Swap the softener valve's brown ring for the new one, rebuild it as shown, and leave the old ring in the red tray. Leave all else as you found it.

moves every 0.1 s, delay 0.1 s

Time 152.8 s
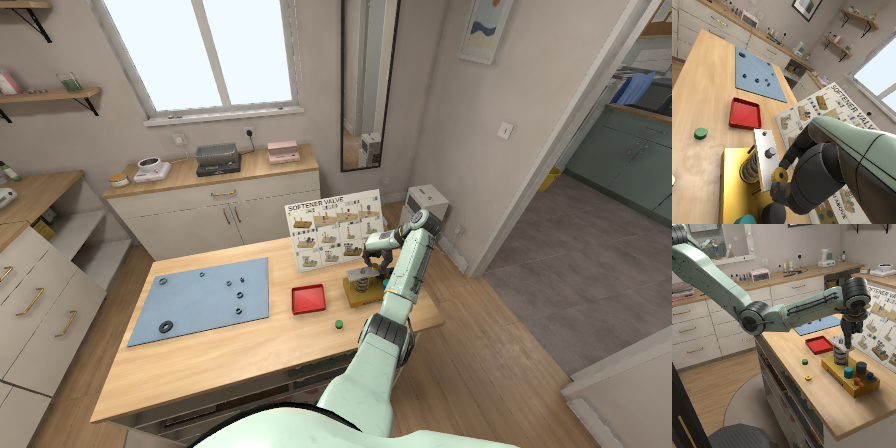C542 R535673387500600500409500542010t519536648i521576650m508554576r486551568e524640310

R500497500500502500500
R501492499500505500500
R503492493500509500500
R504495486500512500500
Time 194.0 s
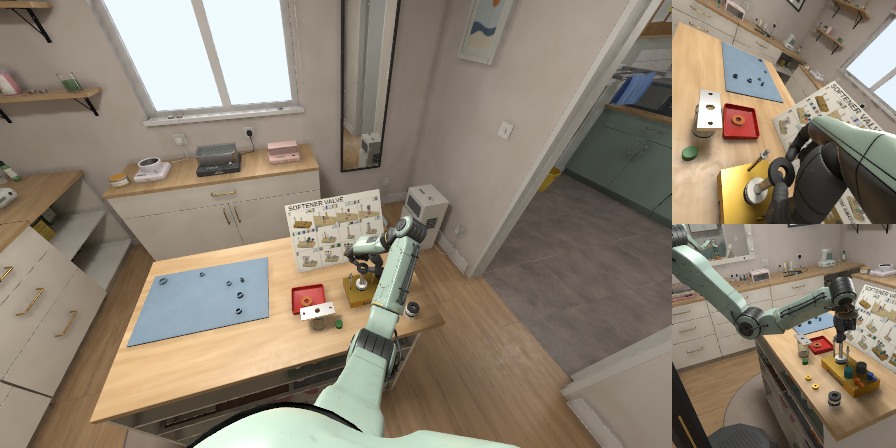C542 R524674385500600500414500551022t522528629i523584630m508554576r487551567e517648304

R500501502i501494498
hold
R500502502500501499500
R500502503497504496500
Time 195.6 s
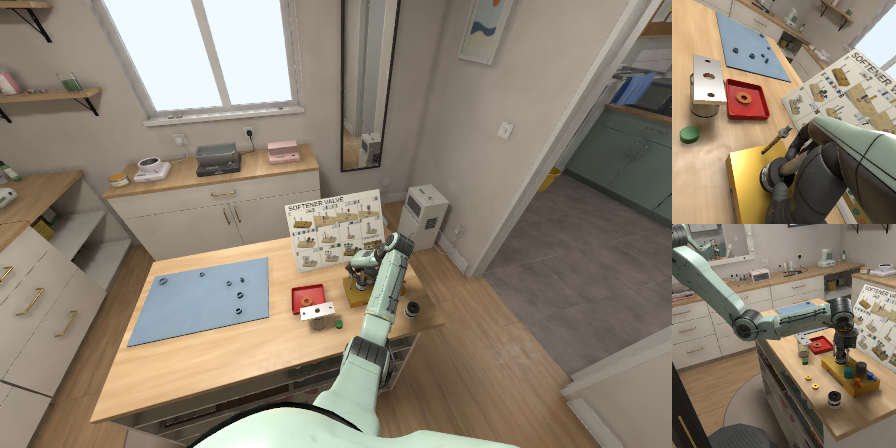C542 R525695386507600495418509557022t522528629i523583630m508554576r487551567e514651301

R500504502
hold
hold
hold
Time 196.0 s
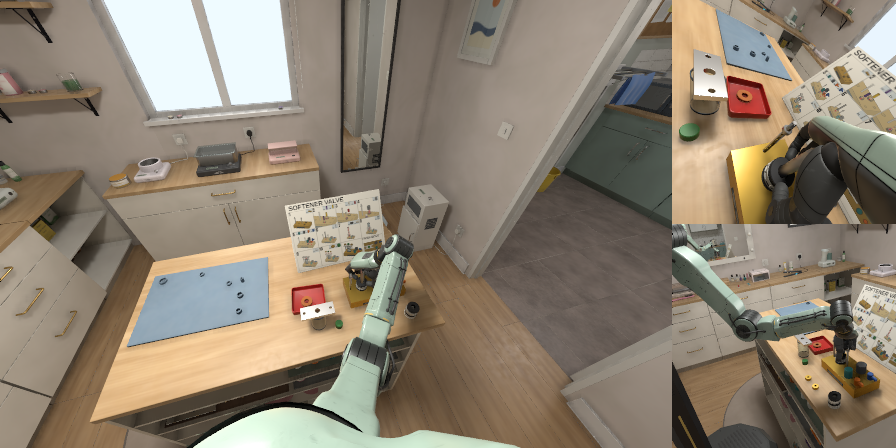C542 R525697386508600495418509557022t522528629i523584630m508554576r487551567e514651301

Rt500503499i500497499
R500503502t499500500i500499500
R500502502t500499500i500501500
R500501502
R500500503t500498500i500501500
R500497503t500498500i500502500
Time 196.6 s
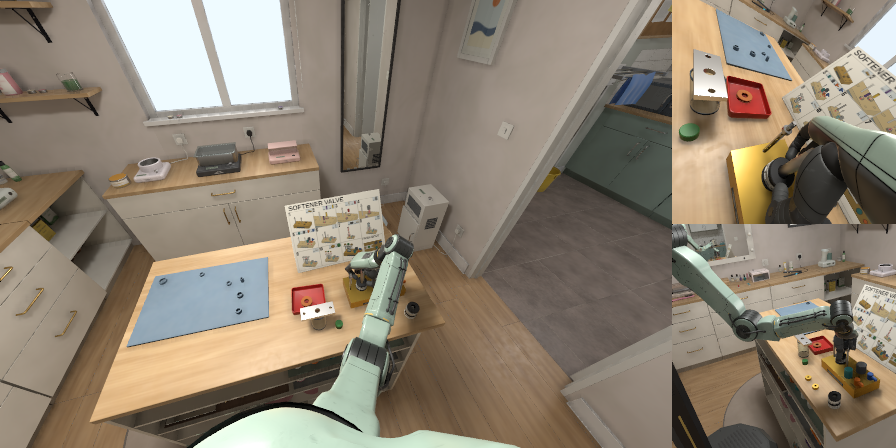C542 R525697386508600495418509557023t522527629i523585630m508554576r487551567e514651301

R500491502t499495501i499505500m500500501r500500501
R500485502t499494504i498507504m500499506r500498506
R500475502m500499507r500497508
R500466502500500501500m500500507r500497508
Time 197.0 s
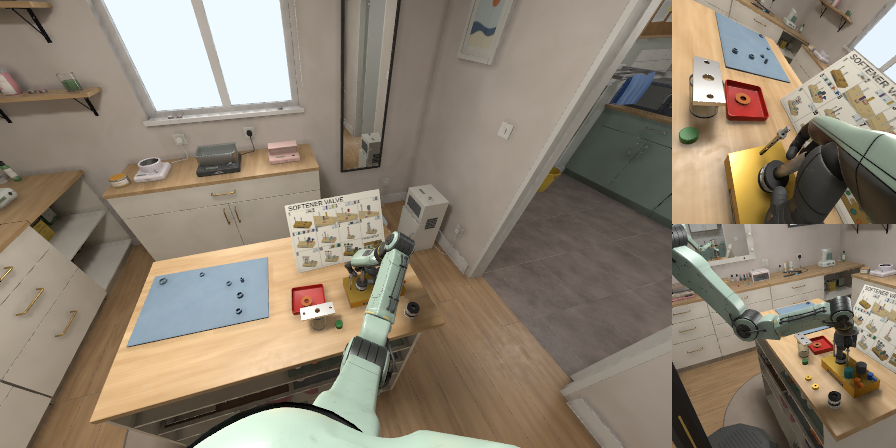C542 R525692386508600496418509557031t521522630i522590632m508554578r487551569e514651301

R500461501501500503500m500500507r500499506
R501462501502500505500m500499506r500500504
R501469501502500505500
R500477501502500504500m500500502
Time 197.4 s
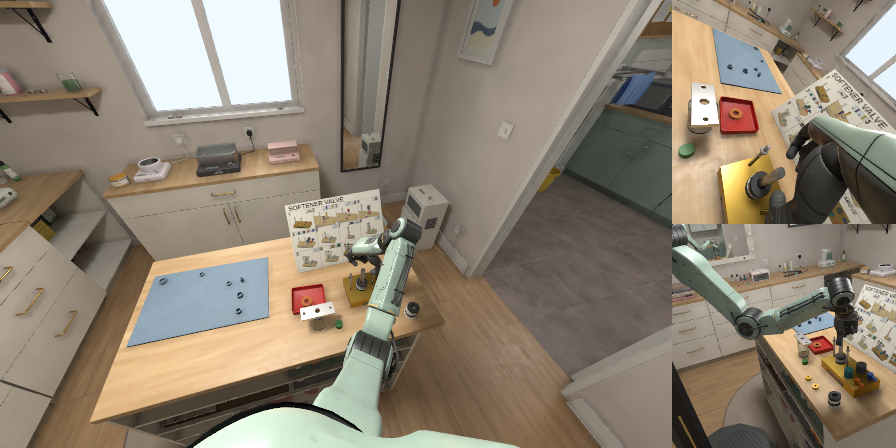C542 R525675386504600498418504557034t521520633i521593634m508553587r487548578e516648304

R500488502r500500501
hold
hold
hold
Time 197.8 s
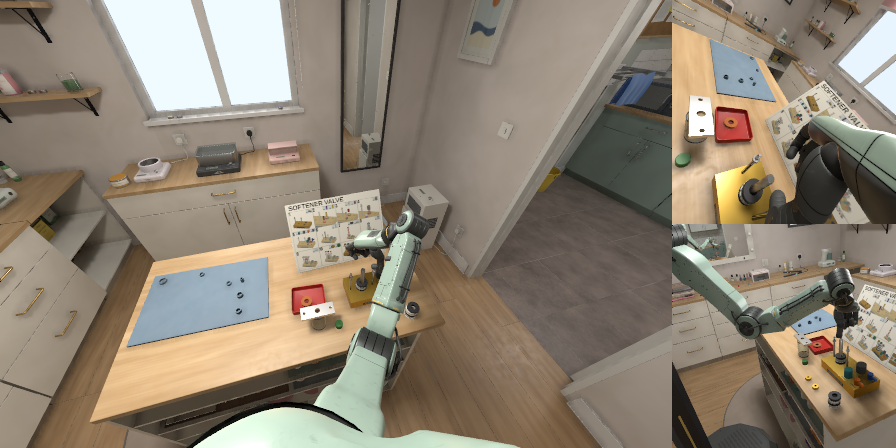C542 R525668386500600500418500557034t521520633i521593634m508553589r487548580e517647305

hold
Rt501498504i500504505m499500505r500500501
Rt502489512i501514513m499502524r500498515
Rt502478515i503525514m497526549r498513546
Rt497473509i505522508m497564551r497547561
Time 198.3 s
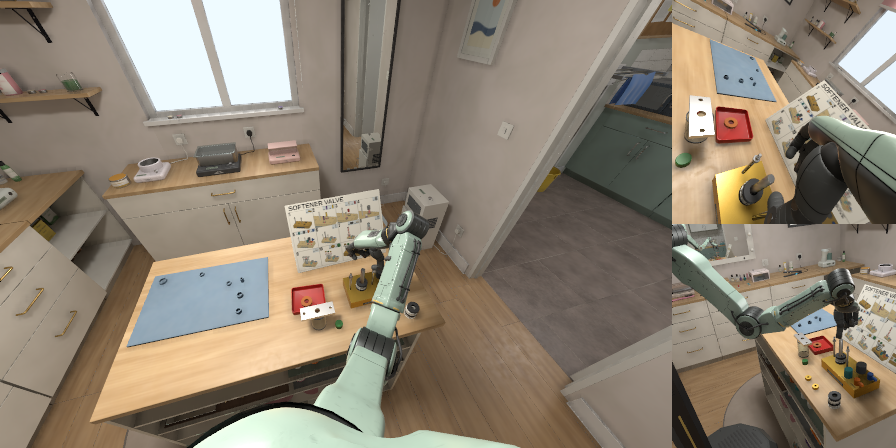C542 R525668386500600500418500557041t522516639i521600642m508552599r487547584e517647305

Rt498480502i505511502m499560531r497576544
Rt498490499i504506499m501535508r500554517
Ri502504499m500518500r500526500
Rr500512498
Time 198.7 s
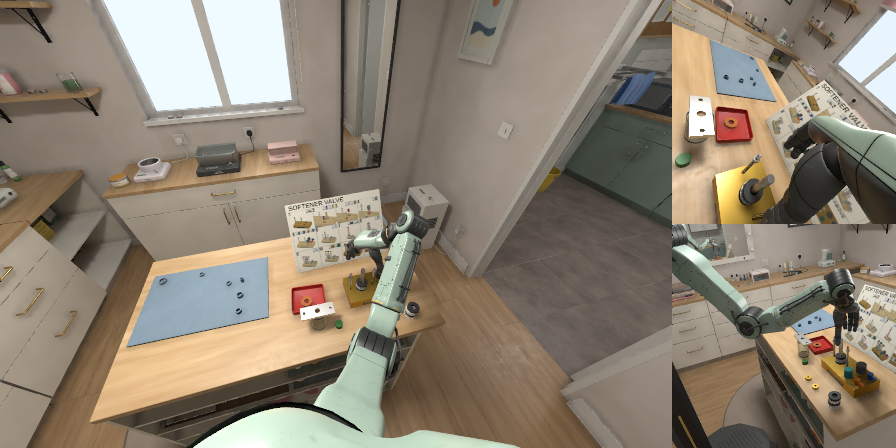C542 R525669386500600500418500557111t520488648i527622650m505615650r484614647e517647305

hold
hold
hold
hold
hold
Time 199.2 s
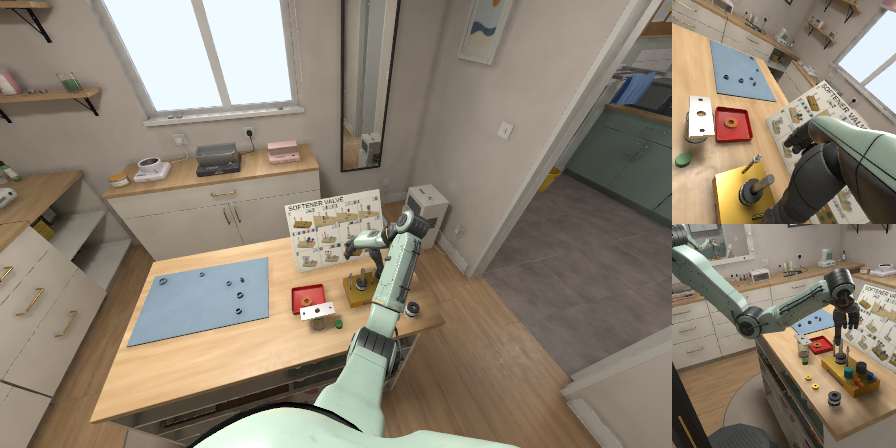C542 R525668386500600500418500557115t520487648i527625649m505625650r484626645e517647305

R500497501500503500500t500506501i500494501m500499500r500498500
R502493501500506500500t500509501i500491501m500495500r500494500
R505493499500508500500t500511501i500489501m500492500r500491500
R509495497500510500500t500511500i500490500m500490500r500490500
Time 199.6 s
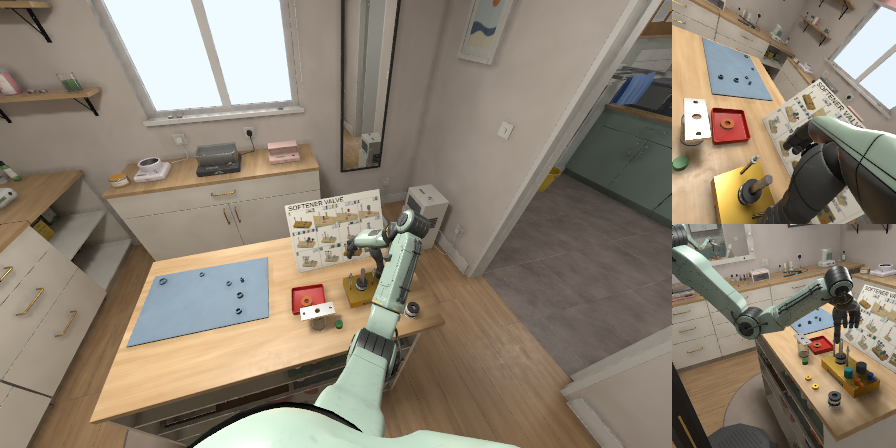C542 R526666385500600500421500562106t520495649i527617650m505622650r484622645e517647304

R514500494500514500500t500511500i500490500m500490500r500490500
R517503492500517500500t499510500i500490500m500490500r500490500
R519506491500518500500t499510500i500490500m500489500r500490500
R519508492500518500500t500511500i500489500m500489500r500490500
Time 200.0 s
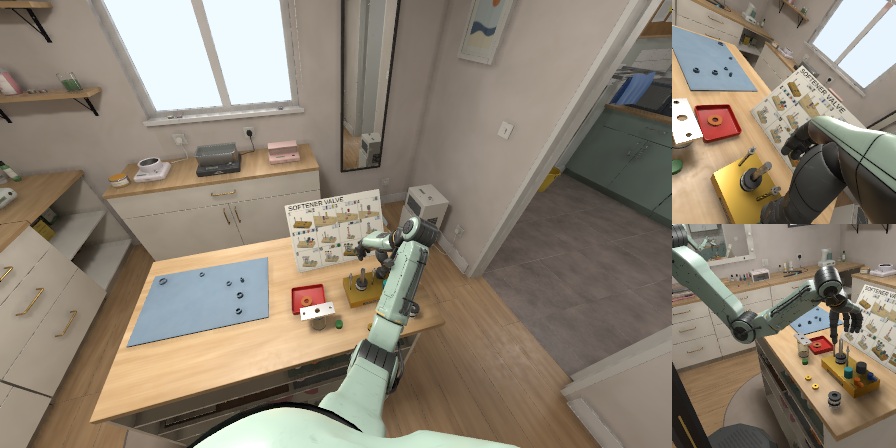C542 R532665382500600500437500578079t519508649i527604650m505609650r484608645e518651299

R518510492500518500500t500503500i500495500m500489500r500489500
R517510492500518500500t500502500i500496500m500495500r500495500
R517510493500518500500t500502500m500495500r500496500
R518511493500519500500i500497500m500500499
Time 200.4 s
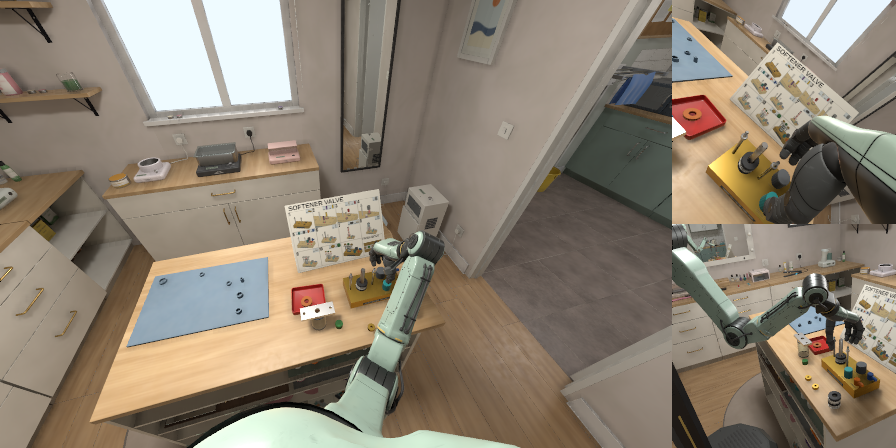C542 R540669378500600500462500592063t519515649i527596650m505597650r484597645e517656292

R517512492499519500500t500499500i500499500m500499500r500499500
R517512492499518499500t500499500r500499500
R517513492500518499500t500504500i500498500m500498500
R516514493500518500500t500501500i500501500
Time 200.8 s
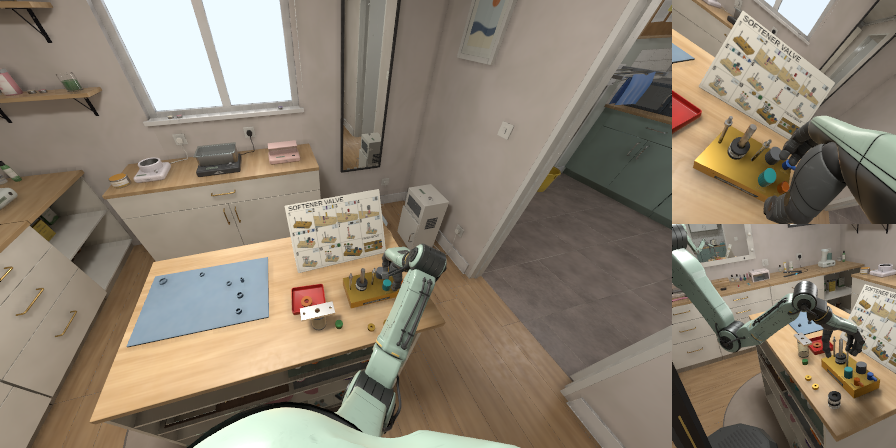C542 R548673374500600500489500599060t519516649i527594650m505596650r484596645e515659285

R516513493500518499500t500501500i500501500
R516513493500518499500
R516514493500518500500
R515515493500518500500
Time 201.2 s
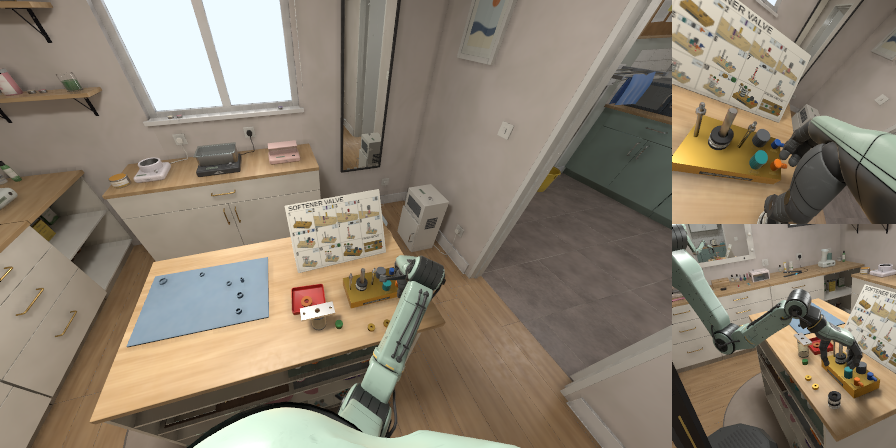C542 R556679370500600500518500598058t519518649i527594650m505595650r484595645e512662280

R515515493500518499500
R515516493499518499500
R514517494499518499500
R513518494500518499500
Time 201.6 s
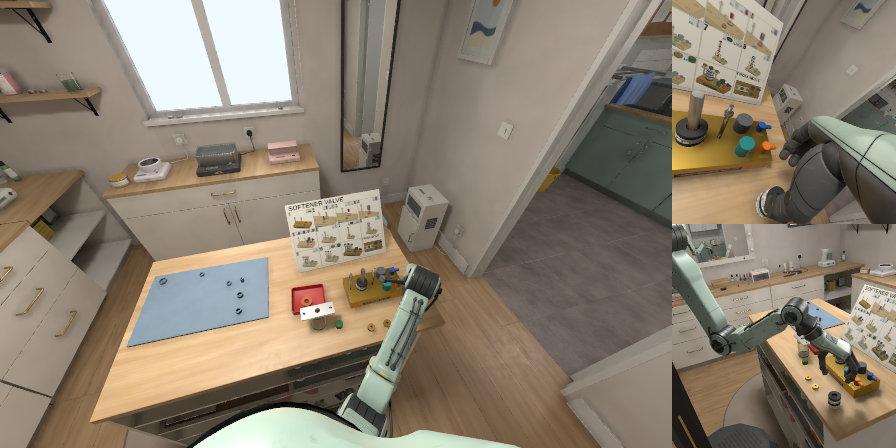C542 R563685366499600500544500590058t519518649i527594650m505595650r484595645e510664275

R511519495500518499500
R509519496500517499500
R506516498500514500500
R503512499500510500500
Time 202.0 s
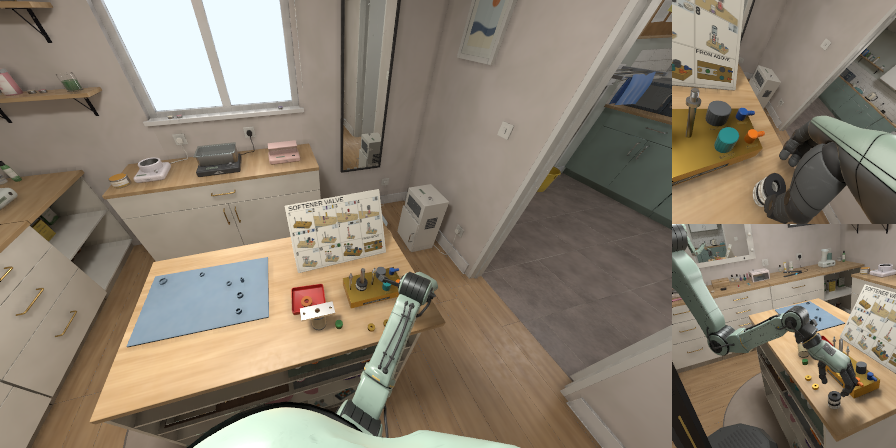C542 R568692364500600500566500575058t519518649i527594650m505595650r484595645e507666273

R501507501
hold
hold
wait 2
R502510500
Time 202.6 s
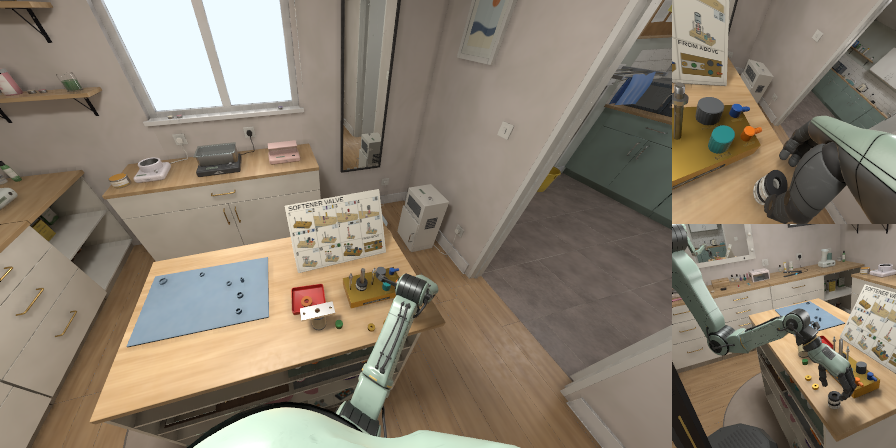C542 R568694363500600501571500571058t519518649i527594650m505595650r484595645e506666272

R505518499499501500500
R504526499
R501531501500500500500
R500530501
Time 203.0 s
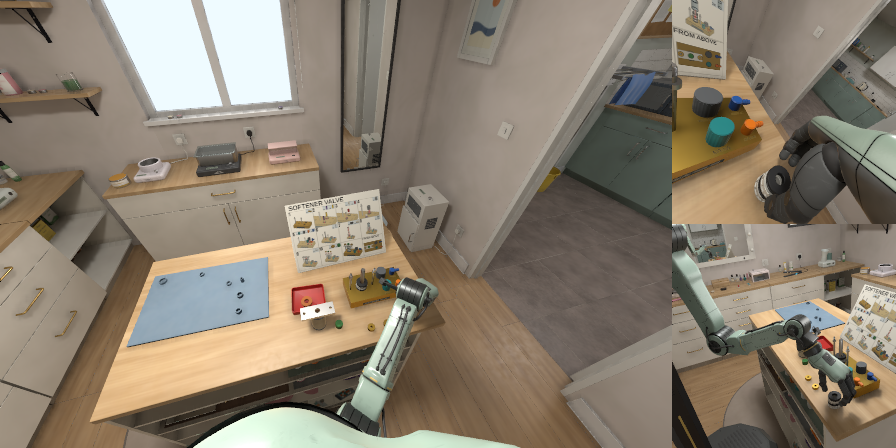C542 R570701363500600500571500570058t519518649i527594650m505595650r484595645e506666271

R500522501
R499513500
hold
hold
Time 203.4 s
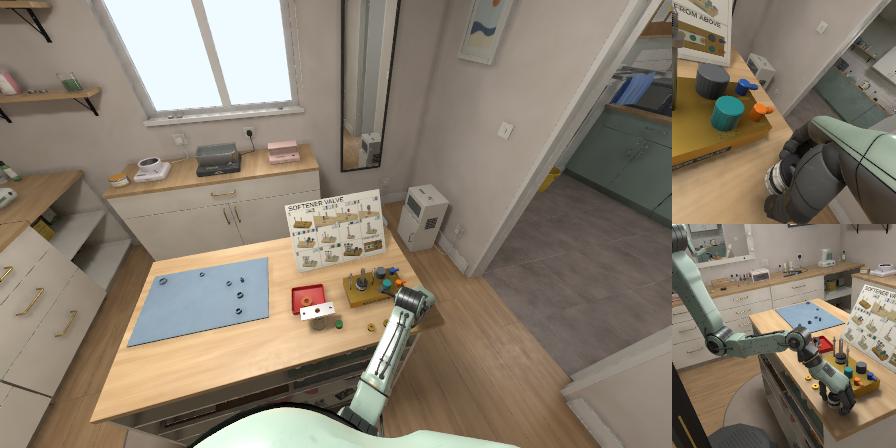C542 R570710363500600500571500571058t519518649i527594650m505595650r484595645e505667269

hold
Rt500502500i500498500m500499500r500498500
Rt500505500i500495500m500495500r500495500
Rt500509500i500491500m500492500r500492500
R500503502t500511500i500489500m500490500r500490500
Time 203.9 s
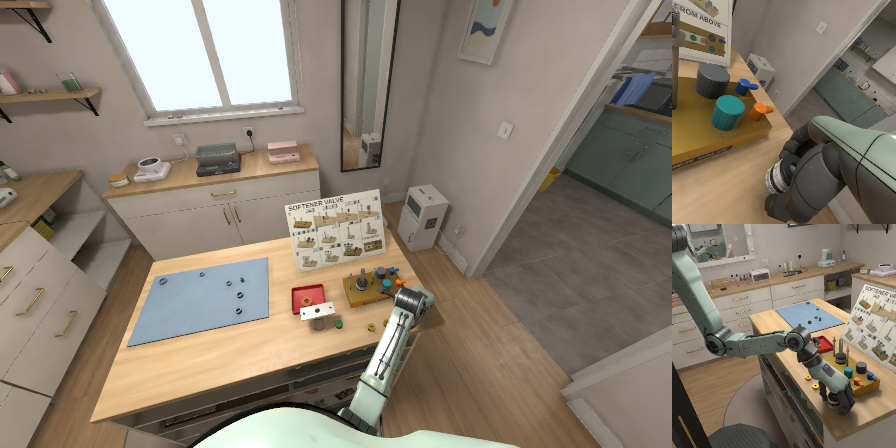C542 R570710363500600500571500571052t519520649i527592650m505591650r484592645e505667269

Rt500511500i500489500m500490500r500489500
Rt500503499i500498500m500499500r500495500
Rt501508498i500497499m500500499r500498500
Rt501514497i500494498m500499499
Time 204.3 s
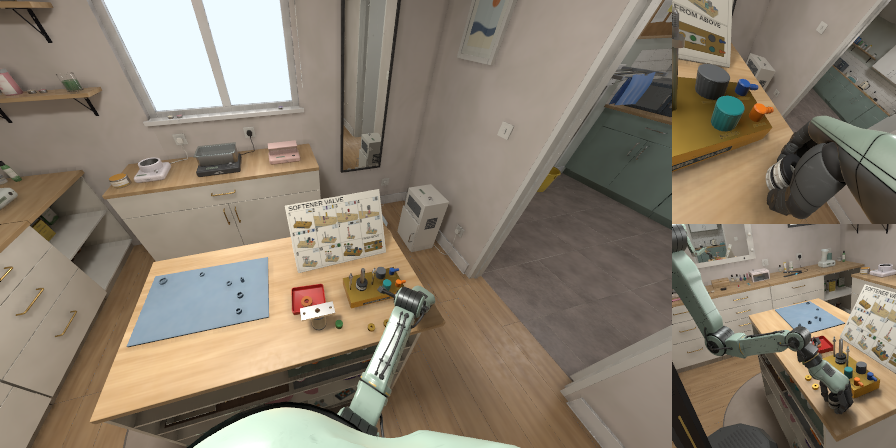C542 R570710363500600500571500571039t519526649i527584650m505584650r484581645e505667269

Rt501515497i500493498
Rt501515497i500491498m500496499r500498500
R500501501i499490498r500497500
R500495501t502514497
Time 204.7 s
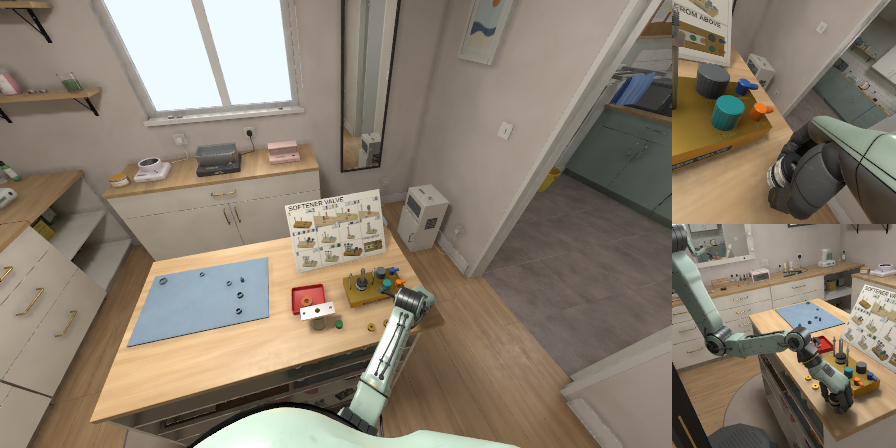C542 R570710363500600500571500571036t519529648i528584650m505583649r484580645e505667269

R500489502t502511498i499491498
R500491502t502509499i500492499m501497500
hold
hold
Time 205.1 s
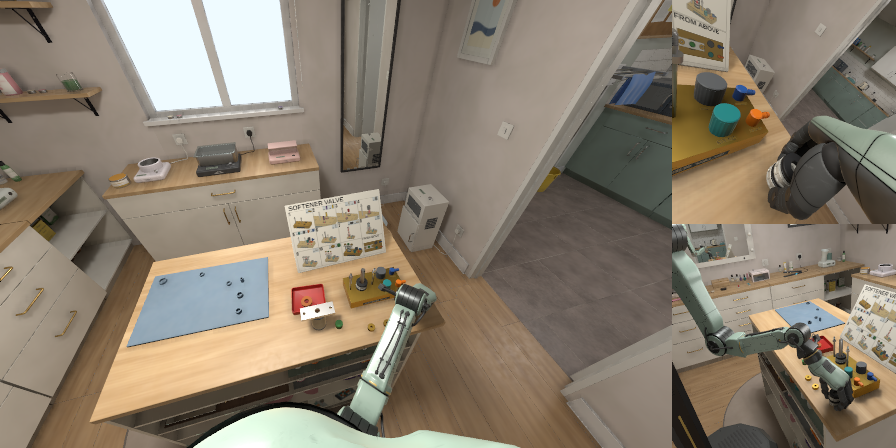C542 R570706363500600500571500571036t519528649i527584650m505583650r484578645e506667270

Rt501510498
R499500501
R498493502500497500500
R495484504500493500500
R488476507500489500500
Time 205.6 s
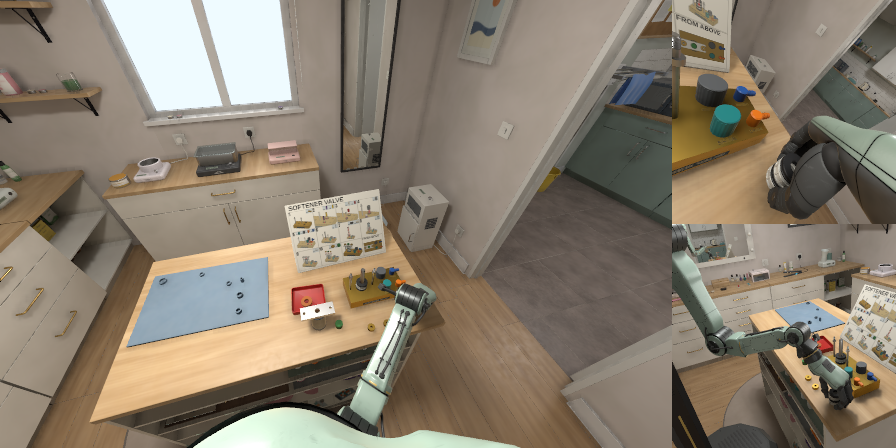C542 R569704363500600500569500572036t519528649i528584650m505583650r484578645e506667270

R481472510500485500500t501511498m500497499
R477470512499483500500
R475470514499482501500t501512498i499492498
R473472515500481501500t502514497i499491498m500496499
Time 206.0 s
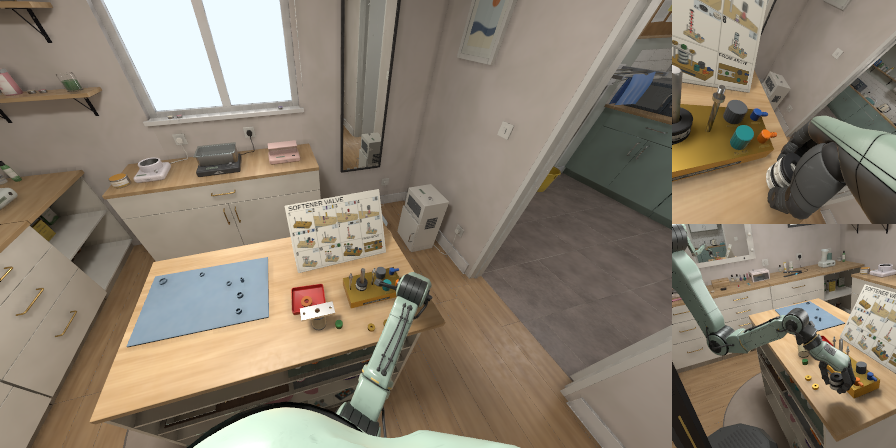C542 R562692366501600500553500585036t519528649i528584650m505583650r484578645e507666272

R472474515500482501500i499490498
R471474516500482501500
R470475516499482501500
R469476517499482501500
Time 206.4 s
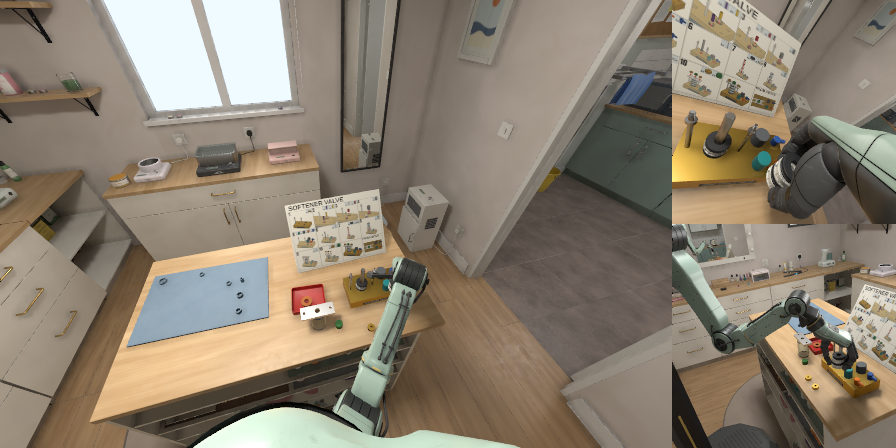C542 R550679372501600500527500596036t520528649i527584650m505583650r484578645e508664278

R468478517500482501500
R468480518500482501500
R467483518500482501500
R468491517500483501500
